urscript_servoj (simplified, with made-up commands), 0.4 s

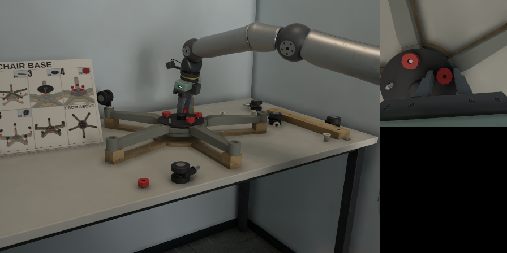R joints 0 71 -16 33 14 63 166, 819 -71 85, 23 -6 -97, 8 -99 8, 39. Torso joints 459. Camera 75 974 427, 54 -79 -30, -82 -57 1
servoj([0.0032, 1.2408, -0.2797, 0.5795, 0.2509, 1.1015, 2.9009])
rq_move(164)
set_torso([0.459])

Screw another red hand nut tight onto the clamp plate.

servoj([0.0308, 1.2369, -0.1858, 0.5749, 0.1572, 1.0995, 2.2327])
